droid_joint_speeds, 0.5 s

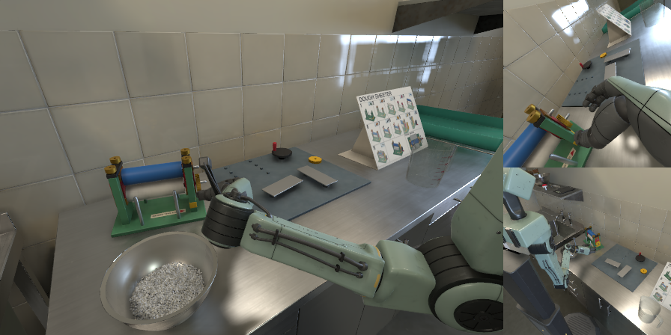R joints -24 1 104 -61 -80 152, 625 7 107, 91 -11 -39, -19 -97 -16, 56, tips 19 19 149, 31 94 150, 8 93 150, -14 48 80. Torso joints 750. Base. Camera 209 378 448, 55 -71 -45, -79 -61 -2

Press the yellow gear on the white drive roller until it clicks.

[0.00, 0.16, -0.30, -0.20, 0.09, 0.25, 0.51, 0.000, 0.000, 0.000, 0.000, 0.000, 0.000, 0.000, 0.000, 0.000, 0.000, 0.000, 0.000, 0.000, 0.000, 0.000, 0.000]
